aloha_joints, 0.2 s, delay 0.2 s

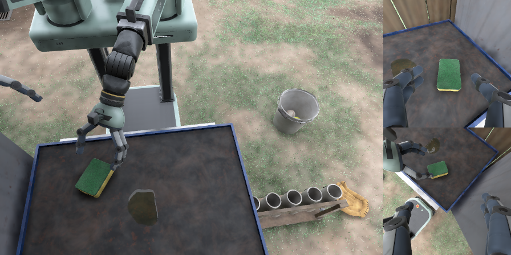R joints 15 113 61 20 -97 36, 559 -220 219, 34 27 -90, 70 -72 5, 126, tips 0 -75 146, 12 74 147, -12 74 147. L joints -17 90 14 14 -42 70, 625 -50 90, 66 -38 -65, -50 -86 -1, 92, tips 0 55 146, 12 -54 146, -12 -54 146. Torso joints 691. Camera 926 133 706, -50 11 -86, 15 99 4
[-0.298, 1.570, 0.014, 0.251, -0.737, 1.227, 0.73, 0.000, 0.055, 0.146, 0.012, -0.054, 0.146, -0.012, -0.054, 0.146, 0.262, 1.976, 0.061, 0.354, -1.692, 0.621, 1.00, 0.000, -0.075, 0.146, 0.012, 0.074, 0.147, -0.012, 0.074, 0.147, 0.691]

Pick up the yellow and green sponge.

[-0.313, 1.564, 0.014, 0.235, -0.725, 1.256, 0.73, 0.000, 0.056, 0.145, 0.012, -0.054, 0.146, -0.012, -0.054, 0.146, 0.262, 1.976, 0.061, 0.355, -1.692, 0.621, 1.00, 0.000, -0.075, 0.146, 0.012, 0.074, 0.147, -0.012, 0.074, 0.147, 0.691]
